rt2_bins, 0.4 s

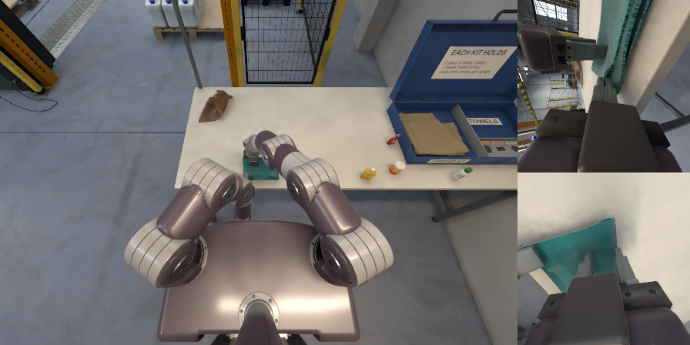R 564 22 830, 23 -1 -97, 97 0 23, 41. L 469 64 835, 94 -1 -34, -34 0 -94, 3. Base. Head 0 62. Camera 20 0 1746, 46 0 -89, 0 -100 0

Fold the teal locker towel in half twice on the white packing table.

0 125 128 130 128 127 128 145 125 128 130 128 127 128 250 128 128 128 128 128
